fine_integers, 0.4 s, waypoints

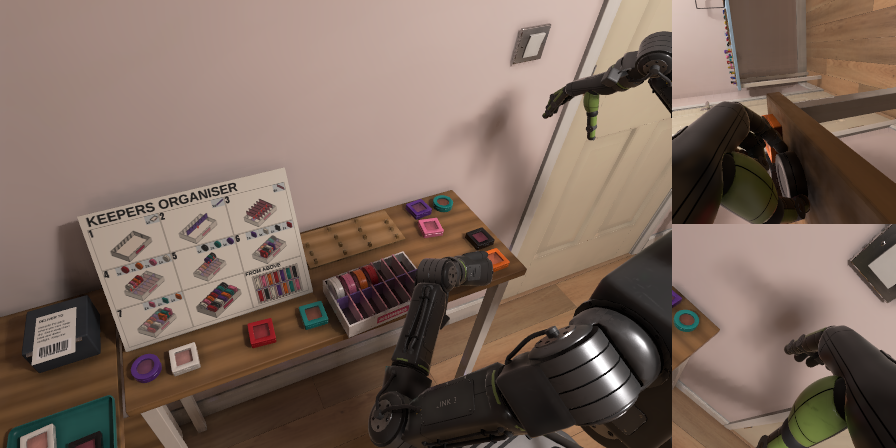R 450 -333 1077, 0 0 -100, 100 0 0, 96, tips 15 -12 123, 21 106 124, 4 106 125, -13 107 122, -28 104 102. L 400 -33 794, 60 -46 -65, 60 80 0, 31, tips 15 -13 124, 15 -75 125, 7 -44 68, -9 -40 60, -21 -39 55. Base. Camera -24 613 1621, 61 -39 -69, -54 -84 -1
45043,-33330,107713,-22200,-22192,3,9600,1494,-1194,12309,2112,10563,12425,394,10617,12530,-1255,10667,12163,-2816,10435,10223,40017,-3264,79419,7305,21854,-3420,3074,1508,-1339,12441,1514,-7456,12519,654,-4372,6752,-939,-3952,5996,-2068,-3887,5463,0,0,0

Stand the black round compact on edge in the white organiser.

45070,-33297,107709,-22212,-22203,4,9600,1493,-1193,12310,2112,10562,12425,393,10616,12531,-1256,10666,12164,-2816,10434,10224,40286,-2843,81919,7152,21883,-3350,1679,1520,-2560,12275,1626,-6307,12319,654,-4374,6402,-938,-4051,5750,-2080,-3988,5227,3,-57,4
